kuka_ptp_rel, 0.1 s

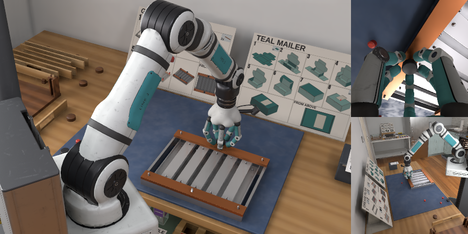R joints -23 37 99 0 43 -169, 574 215 869, 1 0 -100, -98 -20 -1, 34, tips 0 -25 147, 24 -8 147, 15 21 147, -15 21 147, -24 -8 146. Torso joints 663. Base. Camera -183 -720 1833, 42 69 -59, 87 -50 4

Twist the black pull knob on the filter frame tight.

; hold
